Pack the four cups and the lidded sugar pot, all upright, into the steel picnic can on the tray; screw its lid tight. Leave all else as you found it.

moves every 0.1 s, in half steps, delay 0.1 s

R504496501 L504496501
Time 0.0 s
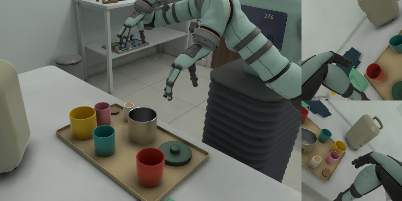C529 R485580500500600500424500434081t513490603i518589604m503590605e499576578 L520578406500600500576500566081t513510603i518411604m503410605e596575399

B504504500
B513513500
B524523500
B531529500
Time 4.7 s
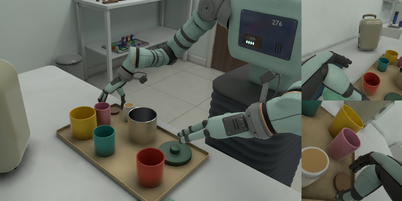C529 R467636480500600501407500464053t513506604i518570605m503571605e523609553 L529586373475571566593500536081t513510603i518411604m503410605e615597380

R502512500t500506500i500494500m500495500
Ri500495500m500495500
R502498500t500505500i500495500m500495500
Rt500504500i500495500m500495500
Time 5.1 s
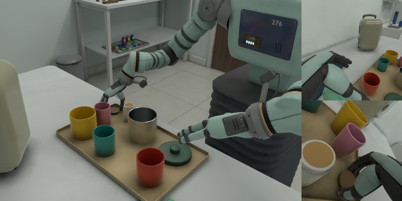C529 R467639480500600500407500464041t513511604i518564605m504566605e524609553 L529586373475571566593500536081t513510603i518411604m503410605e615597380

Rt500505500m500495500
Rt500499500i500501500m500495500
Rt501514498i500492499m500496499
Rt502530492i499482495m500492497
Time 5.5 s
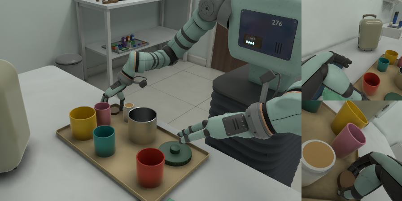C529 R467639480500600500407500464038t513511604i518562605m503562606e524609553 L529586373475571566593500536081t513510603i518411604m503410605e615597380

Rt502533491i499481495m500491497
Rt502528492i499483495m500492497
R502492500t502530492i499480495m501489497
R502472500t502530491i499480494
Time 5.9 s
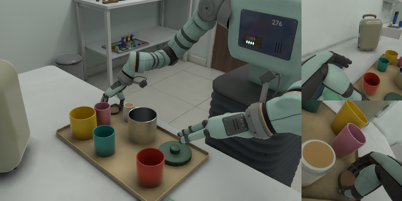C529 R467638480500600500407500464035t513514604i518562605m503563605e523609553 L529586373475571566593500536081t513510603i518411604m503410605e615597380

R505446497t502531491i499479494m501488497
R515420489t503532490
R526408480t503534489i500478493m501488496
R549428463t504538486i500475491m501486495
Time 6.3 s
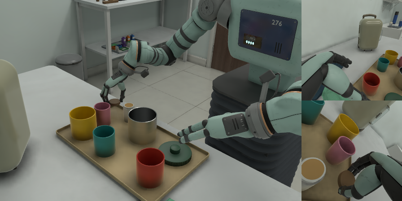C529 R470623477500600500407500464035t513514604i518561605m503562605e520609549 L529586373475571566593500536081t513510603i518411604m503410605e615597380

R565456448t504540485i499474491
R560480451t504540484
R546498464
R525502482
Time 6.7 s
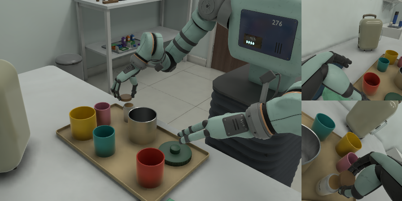C529 R482618467500600500407500464035t513514604i516561605m503562605e521613538 L529586373475571566593500536081t513510603i518411604m503410605e615597380

hold
R502498500
hold
R502500500
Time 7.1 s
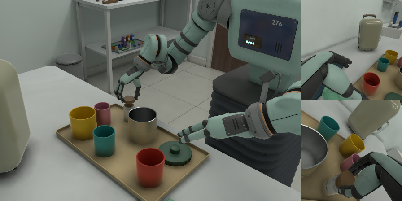C529 R483619467500600500407500464035t513514604i516561605m503562605e521613537 L529586373475571566593500536081t513510603i518411604m503410605e616597380

R502510500
R502520500
R502520500
R502516500e497496512
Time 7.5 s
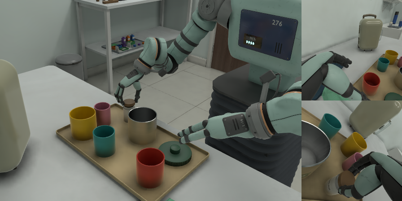C529 R483623466500600500407500464035t513514604i516561605m503562605e522613539 L529586373475571566593500536081t513510603i518411604m503410605e616597380

R500514502
R500514502
R502516500
R502518500t502539484
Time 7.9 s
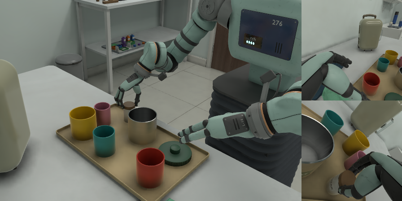C529 R483625466500600500407500464034t513515604i516561605m503562605e522613541 L529586373475571566593500536081t513510603i518411604m503410605e615597380

R501516502
Rt504539485
hold
hold
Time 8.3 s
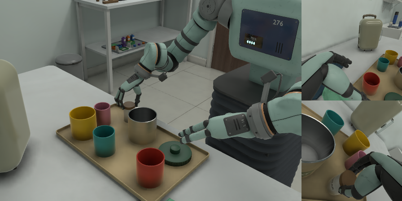C529 R483625466500600500407500464034t513515604i515561605m503562605e522613541 L529586373475570566593500536081t513510603i518411604m503410605e615597380

R500508502t502530491i501480494m501489497
R500500502t500511498i501493499m500496499
R501500502t500499500i500501500m500501500
R501500502
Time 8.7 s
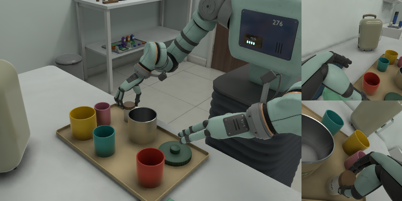C529 R483625466500600500407500464037t513513604i516562605m503563605e522613540 L529586373475570566593500536081t513510603i518411604m503410605e615598380

R501498502t500499500i499502500m500502500 L501496502
R501492502t500499500i499502500m500502500
R503480503t500495500i500506500m500506500
R502470500t500493500i501509500m500508500
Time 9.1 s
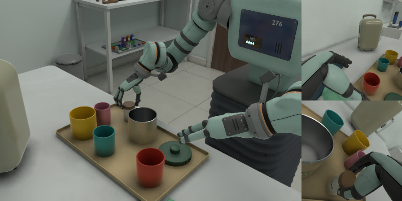C529 R483624467500600500407500464042t513511604i515565605m503566605e522613540 L529586373475571566593500536081t513510603i518411604m503410605e615598380

R502476500t500496500i502507500m500506500
Ri502503500m500502500
Rt500501500
hold
Rt500504500i500497500m501498500
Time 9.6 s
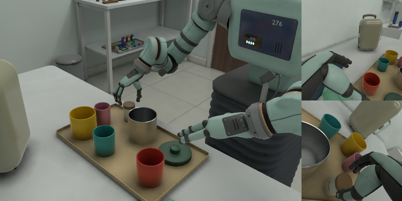C529 R483621467500600500407500464051t513507604i517571605m503571605e521613538 L529586373475571566593500536081t513510603i518411604m503410605e615597380

R501496504t500509500i500492500m501492500
R500496508t500513500i500488500m500488500
R500498506t499512500i500488500m500488500
R501500502t500502500i500498500m500499500
R502504500t501514497i500490498m500496499
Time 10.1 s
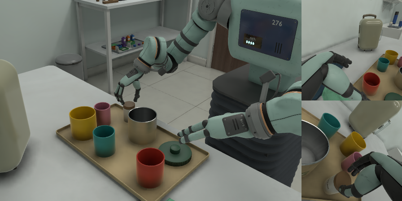C529 R483621467500600500407500464027t513519604i517559605m503559605e522613539 L529586373475571566593500536081t513510603i518411604m503410605e615597380

R502508500t500502500i500497500m500497500
R502508500t500503500
R501508502t500504500i500497500m500498500
R501514502t502519494i500487496m500494498
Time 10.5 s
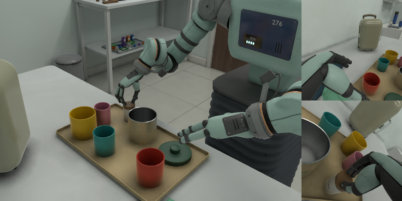C529 R483622467500600500407500464019t513525604i517555605m503557605e522613540 L529586373475571566593500536081t513510603i518411604m503410605e615597380

R500520502t503529487i499480492m500490496
R500524502t502523490i499484494m500492497
R502522500t500506498i500496499m500497500
R503524503t501499501i501501501m500502502
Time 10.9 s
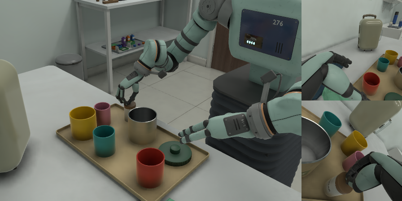C529 R483623467499600500407499464000t513539599i516545601m503549601e522613541 L529586373475570566593500536081t513510603i518411604m503410605e615597380

R503528503t501495503i501504503m500504503
R500500502500500500500t500492503i501505503m500505503
R500500500500500498500t500491503i500506503
Rt500494502
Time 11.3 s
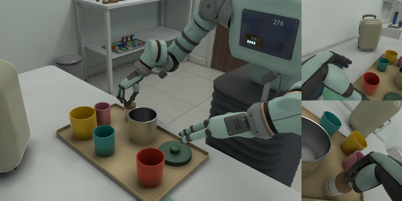C529 R483623467499600499407498464001t513535601i517547603m504551603e522613540 L529586373475570566593500536081t513510603i518411604m503410605e615598380

R501504502i500504501 L501496502
hold
hold
R503498503502500499500
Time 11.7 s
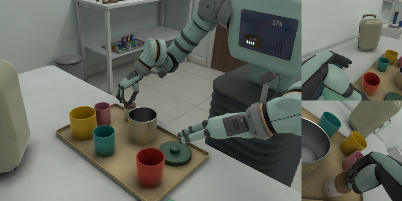C529 R483623467499600499407499464003t513534601i517548603m504551603e522613540 L529586373475571566593500536081t513510603i518411604m503410605e615598380

R505492503503500497500t500490502i500509502m500508502
R503490503t500480503i500518503m500514502
R502490500t500475502i500522502m500520501
Rt500479501i500518500m500517500
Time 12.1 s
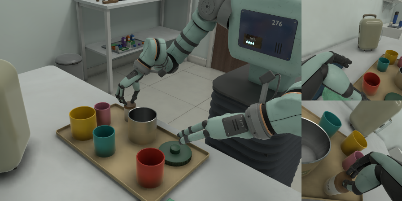C529 R483622468501600501407501464027t513521604i517561606m504561605e522613539 L529586373475571566593500536081t513510603i518411604m503410605e615598380

hold
hold
Rm500501500
Rt500505500i500497500m500497500
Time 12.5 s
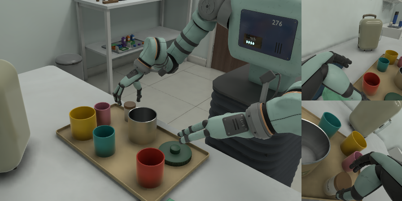C529 R483622467501600501407501464057t513505605i517574605m504575605e522613539 L529586373475571566593500536081t513510603i518411604m503410605e615598380

R503498503i500494500m500495500
R507502506m500495500
R505510503t500504500i500495500m500495500
R501514502t500504500i500495500m500495500
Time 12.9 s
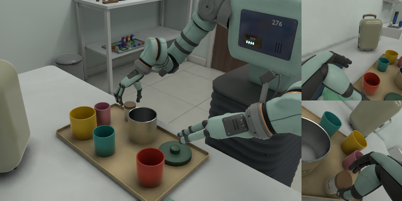C529 R484623468501600501407501464046t513510605i517569605m504569605e523613540 L529586373475571566593500536081t513510603i518411604m503410605e615598380

R501510502i500495500m500495500
Rt500504500i500495500m500495500
Rt500504500i501500500m500495500
Rt500499500i500501500m500495500
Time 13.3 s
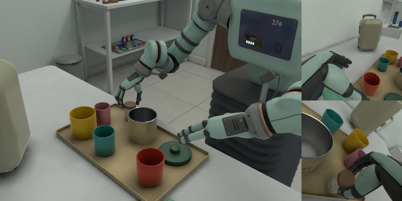C529 R484624468501600501407501464039t513512605i518565605m504564605e523613541 L529586373475571566593500536081t513510603i518411604m503410605e615598380

Rt500508499i500495499m500498499
Rt501523495i499485497m500493498
Rt503537487i499476493m500489496
Rt504539485i499475493m500487496
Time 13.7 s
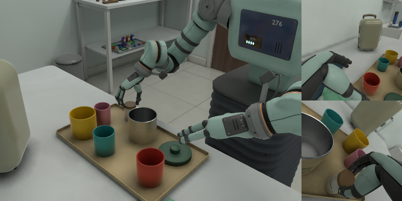C529 R484624468501600501407501464036t513515604i517563605m503563605e523614541 L529586373475571566593500536081t513510603i518411604m503410605e615598380

Rt504539484i500474492m501485495
R500494500
R500476500500504500500i499473491
R496452499500510500500
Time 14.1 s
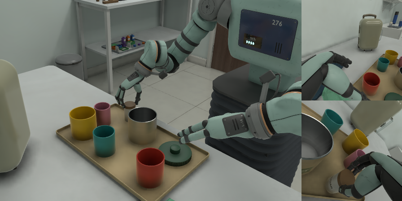C529 R484623468501600501406501465035t512516604i520563605m504563605e523614539 L529586373475571566593500536081t513510603i518411604m503410605e615598380

R484428496500516500500
R471414493500520500500e483498403
R450420485500522500500
R433432479502522500500
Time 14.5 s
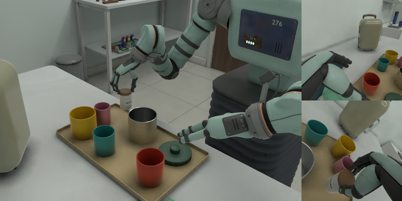C529 R477607466501600500402501479035t513516604i518563605m504563605e520613520 L529586373475571566593500536081t513510603i518411604m503410605e615598380

R423452477501522502500
R423474477500522502500
R444498486500520502500
R472516495500516502500
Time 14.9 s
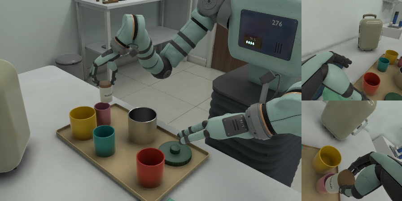C529 R461602461502600501400502494035t513516604i518563605m504563605e511606512 L529586373475571566593500536081t513510603i518411604m503410605e616598380

R492514500500510502500
Re493494513
hold
R501498502
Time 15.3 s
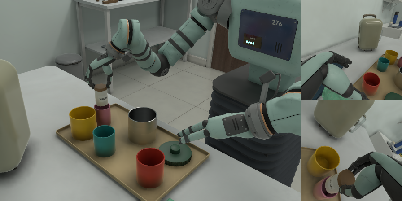C529 R460604461501600501400501499035t513516604i518563605m504563605e510605514 L529586373475571566593500536081t513510603i518411604m503410605e616597380

hold
hold
hold
R504502501504500501500
R503510503506500501500
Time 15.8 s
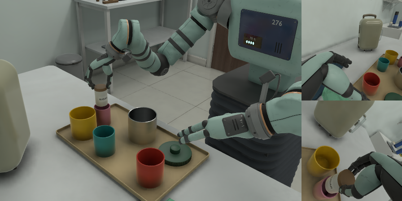C529 R460604461501600501400501499035t513516604i518563605m504563605e510605514 L529586373475571566593500536081t513510603i518411604m503410605e616597380

R503518503504500501500
R502526500
R502540500
R501552502
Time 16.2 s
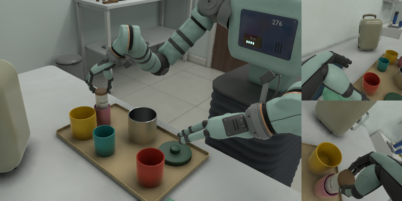C529 R460610461500600504400500499035t513516604i518563605m504563605e510606518 L529586373475571566593500536081t513510603i518411604m503410605e616597380

R501548502
R501538502500500502500
R502518500
hold
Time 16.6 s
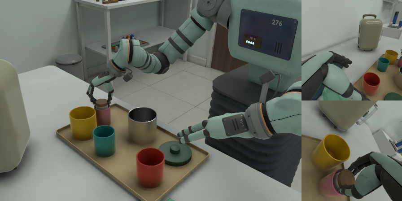C529 R460620461500600504400500499035t513516604i518563605m504563605e511607523 L529586373475571566593500536081t513510603i518411604m503410605e616597380

R501496502
hold
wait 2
R502498500t503521495i499486497m500492498
Rt501500500i500499500m500499500
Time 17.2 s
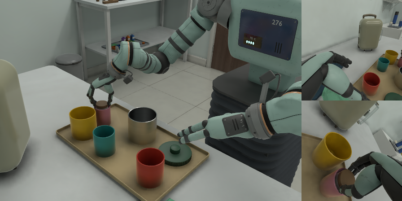C529 R460621461500600504400500499035t513516604i518563605m504563605e511607523 L529586373475571566593500536081t513510603i518411604m503410605e616597380

Rt500499500i500501500m500501500
Rt499499500i500502500m500502500
R502494500498500500500t499500500i500502500m500503500
R501492502496500499500t500499500i500503500m500503500
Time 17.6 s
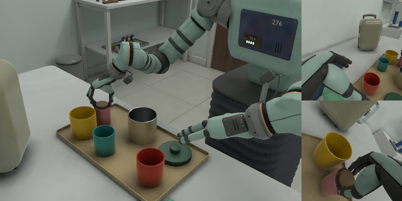C529 R460621461500600503400500499040t513512605i518565605m503565605e511607523 L529586373475571566593500536081t513510603i518411604m503410605e616597380

R501492502496500499500t500491499i500508500m500508500e493494504
R501492502496500499500t500488499i500513500m500513500
Rt500485500i500517500m500516500
Rt500489500m500512500
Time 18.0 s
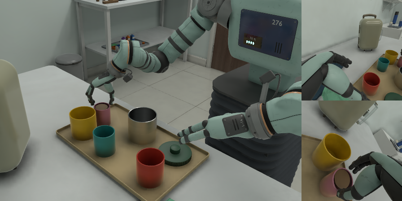C529 R460620461501600501400501499059t513504604i518575605m503575606e511606524 L529586373475571566593500536081t513510603i518411604m503410605e616597380

Ri500505500m500506500
Rt500498500i500499500m500501500
R502500500t500503500i500497500m500498500
R502512499t500506500i500496500m500496500
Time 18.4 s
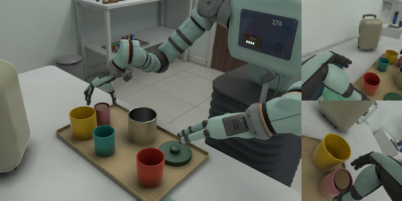C529 R460620461501600501400501499075t513496604i518583606m503584606e511606524 L529586373475571566593500536081t513510603i518411604m503410605e616597380

R502524499i500496500m500496500
R502518500t500505500i500496500m500496500
Rt500505500i500496500m500495500
Rt500506500i500496500
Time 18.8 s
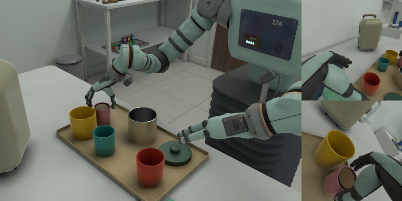C529 R460624461501600501400501499064t513502604i518578606m503579606e511607526 L529586373475571566593500536081t513510603i518411604m503410605e616597380

R502496500t500505500i500496500m500495500
Rt500505500i500496500m500495500
Rt500505500i500496500m500495500
Rt500501500i500496500m500495500
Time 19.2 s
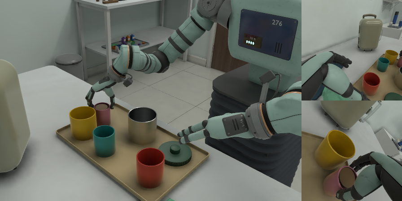C529 R460624461501600501400501499053t513508604i518573605m503573606e511607525 L529586373475571566593500536081t513510603i518411604m503410605e616597380

Rt500506500m500498499
Rt501522497i500487499m500493499
Rt503537491i499478497m501489498
Rt504541487i499474495m501486497
Rt504540486i499472494m501484496
R501492502500498500500m501483496
R502472500500492500500
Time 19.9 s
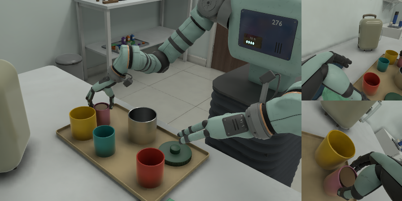C529 R460624461501600501400501499048t513511604i518572605m503572605e511607526 L529586373475571566593500536081t513510603i518411604m503410605e616597380

R502446500500486500500t503540486
R502418500500480500500e476478490
R502396499500474500500
R504392493500468500500
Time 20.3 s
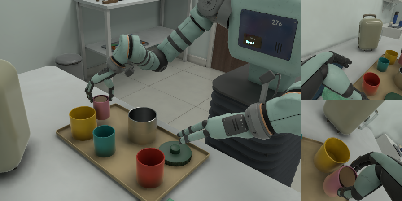C529 R460611461501600501401501486048t513511604i518572605m503572605e507603523 L529586373475571566593500536081t513510603i518411604m503410605e616598380

R505404479500466500500
R511440449500466500500
R518476420500468500500
R522502404500470500500
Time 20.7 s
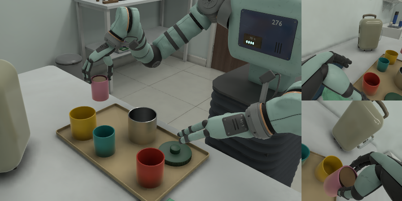C529 R462595453501600501408501462048t513511604i518572605m503572605e502596515 L529586373475571566593500536081t513510603i518411604m503410605e616598380

R523516399500470500500
R523524399498472500500
R521524406498476500500
R517520434498480501500
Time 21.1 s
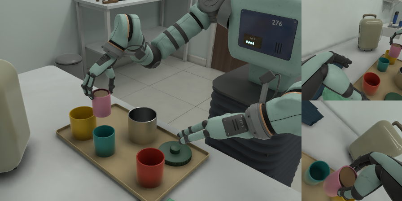C529 R466599430501600502418502443048t513511604i518572605m503572605e502593503 L529586373475571566593500536081t513510603i518411604m503410605e616598380

R509516463498484501500
R506508485498490500500
hold
hold
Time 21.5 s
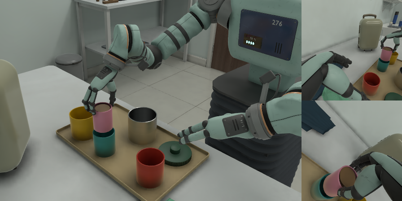C529 R468602423501600501424501435048t513511604i518572605m503572605e502592501 L529586373475571566593500536081t513510603i518411604m503410605e616598380

R501498502
hold
R502504500
R502512500
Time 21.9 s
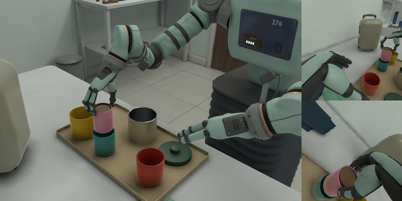C529 R468602423501600501424501435048t513511604i518572605m503572605e502593501 L529586373475571566593500536081t513510603i518411604m503410605e616598380

R501518502
R501526502t505540486
R501542502
R501556502
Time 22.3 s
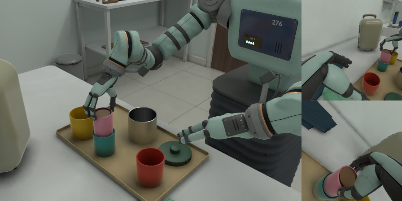C529 R468608423501600501424501435048t513511604i518572605m503572605e504595503 L529586373475571566593500536081t513510603i518411604m503410605e616598380

R501554502
R501542502
R501520502
hold
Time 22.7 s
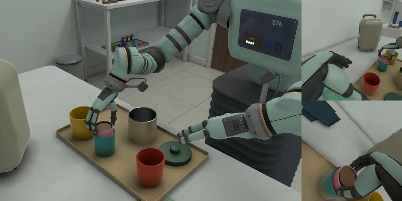C529 R468620423501600501424501435048t514511605i518572605m503571605e506598506 L529586373475571566593500536081t513510603i518411604m503410605e616598380

hold
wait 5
R501496502t501522496i499485499m500492499
R501498502t500501500i500499500m500499500
Rt500499500i500501500m500501500
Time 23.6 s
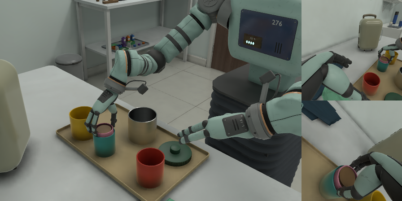C529 R468620423501600501424501435050t514509605i518572605m503572605e506598506 L529586373475571566593500536081t513510603i518411604m503410605e616598380

Rt500499500i500502500m500502500
R501494502t500499500i500502500m500503500
R502492500t500499500i500503500m500503500
R500492500t500491499i500508500m500508500
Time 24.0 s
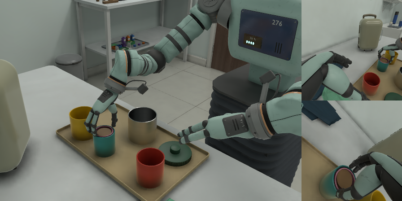C529 R468619423501600501424501435055t514507605i519575605m503575605e506598506 L529586373475571566593500536081t513510603i518411604m503410605e616598380

R500494500t499487499i500513499m500513500
Rt499484499i499512499m500513500
R501496502t499490500
hold
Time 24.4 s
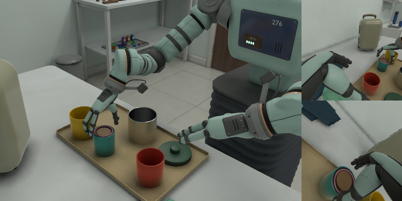C529 R468619423501600501424501435081t513492604i518589604m503588605e505598505 L529586373475571566593500536081t513510603i518411604m503410605e616598380

Ri500499500m501500500
R502498500t500506501i500498501m500497500
R500512500t500508501i500494501m500495500
R500522502i500493501m500495500
R501516502t500505500m500495500
